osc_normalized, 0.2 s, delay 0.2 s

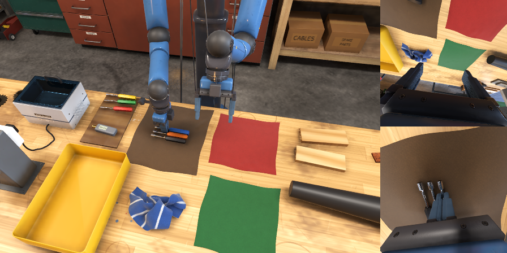R 499 -125 899, 0 0 -100, -100 9 0, 5. L 618 91 1145, 47 0 -88, 0 100 0, 94. Camera 1181 131 1799, -61 -13 -78, -16 99 -4

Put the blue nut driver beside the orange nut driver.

[0.000, 0.000, 0.000, 0.000, 0.000, 0.000, 0.57, 0.000, 0.000, 0.000, 0.000, 0.000, 0.000, -1.00]
